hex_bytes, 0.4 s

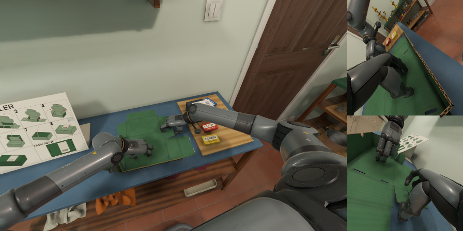R -23 644 478, -28 96 3, -96 -28 8, 30, tips 16 14 109, 27 78 109, 6 44 75, -13 40 67. L -156 648 341, -4 98 19, -95 3 -32, 48, tips 17 -14 124, 26 -79 125, 6 -78 125, -13 -40 67. Base. Camera 1448, 0 73 68, 100 0 0

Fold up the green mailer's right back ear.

83C93A7047DF7FE7FEB4880080080080080080080080080080080080080980480580080080081B8017F37FD8008008008008008008008008008008007FD
